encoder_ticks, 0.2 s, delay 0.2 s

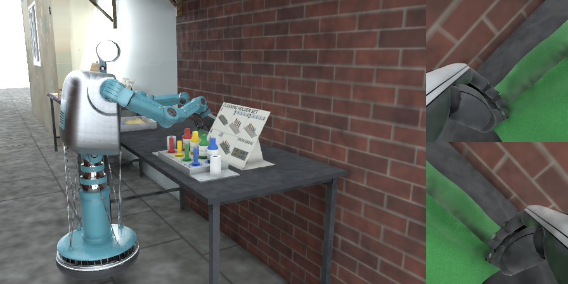R joints 68 11 -43 62 23 -72 32, 699 -144 54, 0 0 -100, 100 -2 0, 1, tips 17 41 122, 21 58 125, 4 57 124. L joints 76 1 -54 47 27 -67 39, 707 56 55, -1 0 -100, -100 2 1, 0, tips 16 -42 122, 20 -58 125, 5 -55 124. Torso joints 248. Base. Camera -444 -2185 532, 48 85 -22, 87 -49 0
2820,2177,1561,2754,2306,1226,2417,1,17,41,122,21,58,125,4,57,124,2917,2054,1429,2581,2351,1290,2489,0,16,-42,122,20,-58,125,5,-55,124,248,0,0,2048

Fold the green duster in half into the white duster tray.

2852,2179,1576,2775,2323,1173,2406,0,18,60,114,20,43,119,4,51,121,2944,2062,1445,2615,2363,1236,2481,0,18,-60,114,20,-42,118,5,-49,121,248,0,0,2048
